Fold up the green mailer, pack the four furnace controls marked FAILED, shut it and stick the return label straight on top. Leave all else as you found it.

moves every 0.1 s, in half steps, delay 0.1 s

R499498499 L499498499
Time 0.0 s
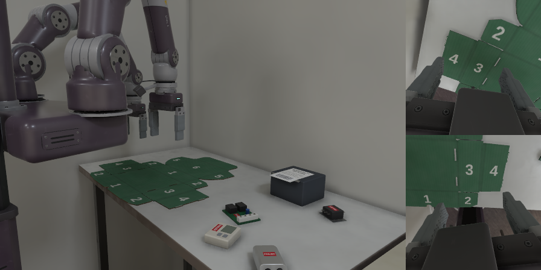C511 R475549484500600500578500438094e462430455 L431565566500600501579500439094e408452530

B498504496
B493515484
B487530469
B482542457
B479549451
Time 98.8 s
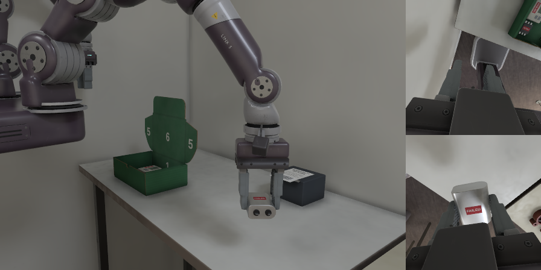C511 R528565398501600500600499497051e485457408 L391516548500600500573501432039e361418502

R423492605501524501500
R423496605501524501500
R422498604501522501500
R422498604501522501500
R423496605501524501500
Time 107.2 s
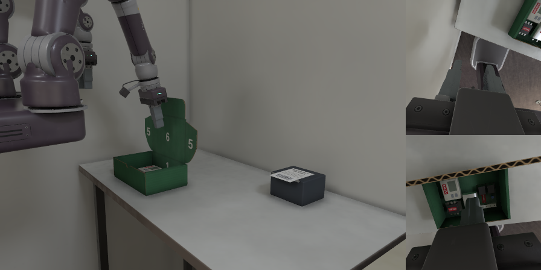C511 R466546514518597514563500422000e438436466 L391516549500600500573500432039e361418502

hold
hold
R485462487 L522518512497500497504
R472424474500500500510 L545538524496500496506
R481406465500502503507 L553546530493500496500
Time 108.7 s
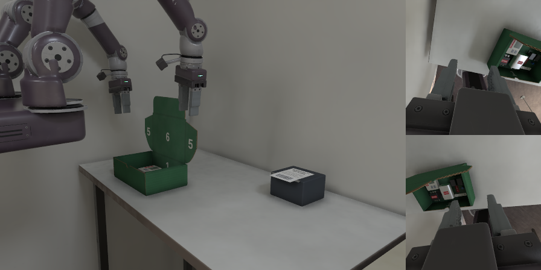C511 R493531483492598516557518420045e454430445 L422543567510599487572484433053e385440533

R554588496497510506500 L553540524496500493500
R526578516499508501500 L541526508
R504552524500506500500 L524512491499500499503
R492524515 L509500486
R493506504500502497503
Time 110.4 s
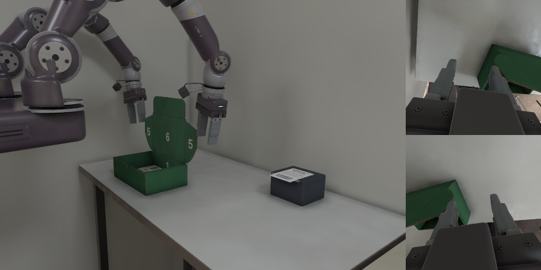C511 R505551483487598516549520416055e470444451 L434551570513598484572479433056e393451538

hold
hold
R500452497500496500487
R500406497500494500474
R497386497501494499500 L497498497
R494390503501492499488
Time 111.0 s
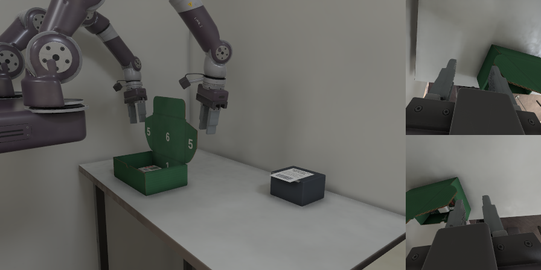C511 R505541483487598516551520417029e466439449 L435551570513598484572479433056e393451538

R481402521500492494500
R465418544499494490495
R447448566499494484500
R437474579499496482496
R432490583499496482500
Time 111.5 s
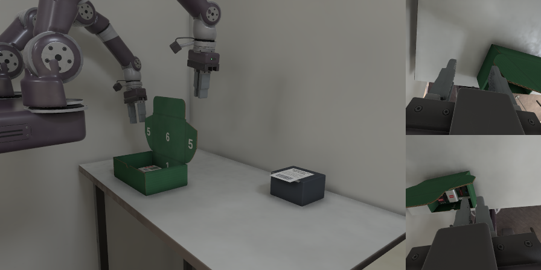C511 R498519492495599515558516420012e452428447 L435551570513598484572480433056e393451538

R432494583499496482500
R432496583502498482500
R434496582502498482493
R441504572502496484500
R454512557500498489500
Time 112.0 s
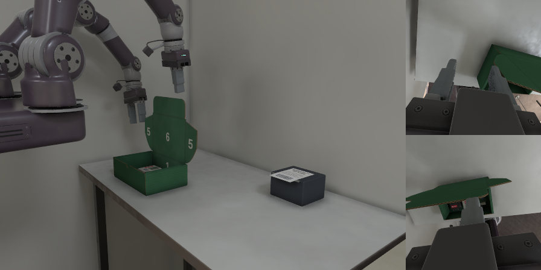C511 R481517515512598514562504421000e441427456 L435551570513598484572479433056e393451538

R474510530500498494500
hold
hold
R500498497
R500500497
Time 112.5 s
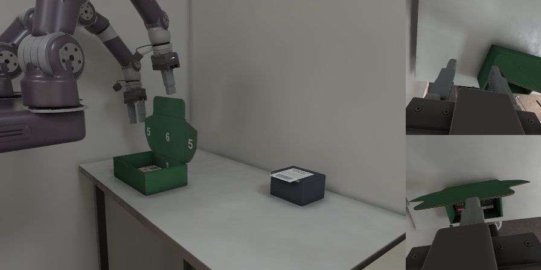C511 R475519523517598514563500422000e438429460 L435551570513598484572479433056e393451538

R501512499501502499500
R501522499
R499522496
R492514491500500500500
R479510481
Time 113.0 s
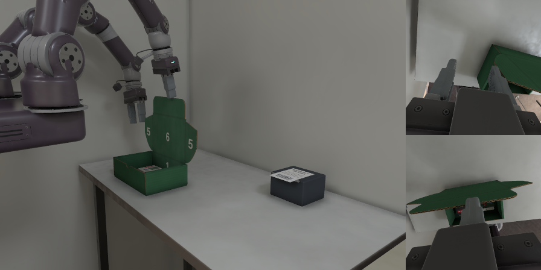C511 R476522523518597515562500422000e439430461 L435551570513598484572479433056e393451538

R472514474
R471518472
R471524472
R471534472
R471546472
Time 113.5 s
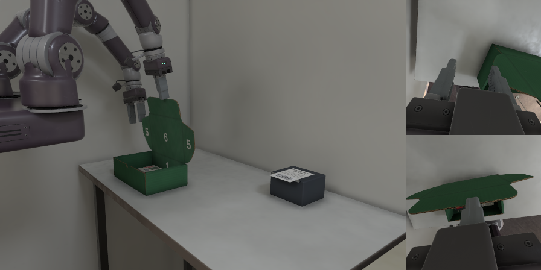C511 R469523518519597516562501422000e435427457 L434551570513598484572479433056e393452538

R475562477
R482566481
R489564486
R496560493
R507556502
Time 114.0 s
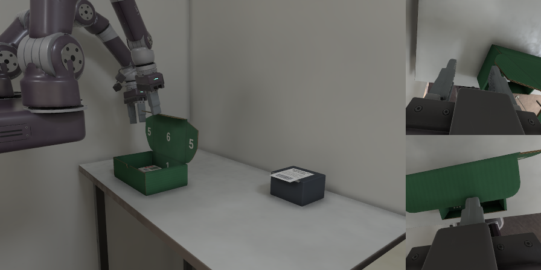C511 R464537513518597515562500422000e435431460 L435552570513598483572479433056e393452538

R515548508
R511530506
hold
R500502497
hold
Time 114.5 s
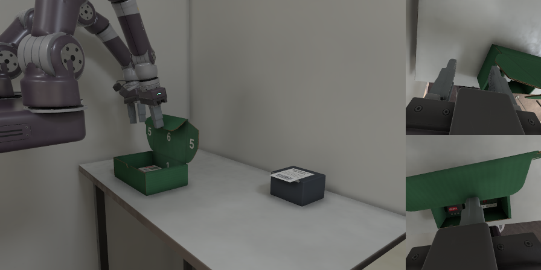C511 R466547515518597514562500422000e438436466 L435551570513598484572479433056e393451538

R497494494 L499498499
R488462487 L497498503
R478428477500500500510 L497498506
R484408468500500503506 L496498504501500499500
R501408460500502506506 L497496503
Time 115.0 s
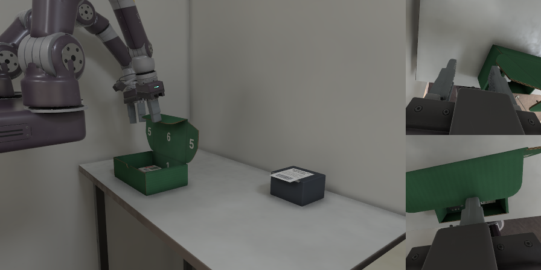C511 R463539512518597514562500422008e435431460 L434551571513598483572479433056e393452539

R538444447500502511500
R571486436500502517512 L503498497
R588508430501504521500 L504500496
R591512428501504521511 L504500496
R590510426499502520500 L503498494
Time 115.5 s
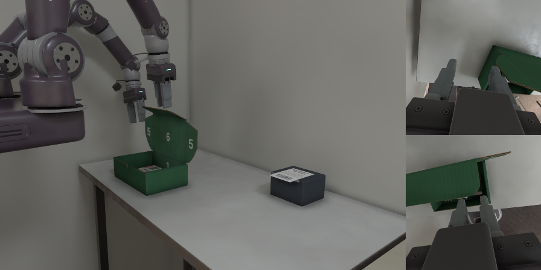C511 R475528498506599515560509421024e439425448 L434551572513598484571479433056e393452539

R587510426501502518511 L500498494
R587522435500504517500 L500498494
R584540446498506516507 L500498494
R572568471498510510500 L502498496
R554588496498510504500 L502500496
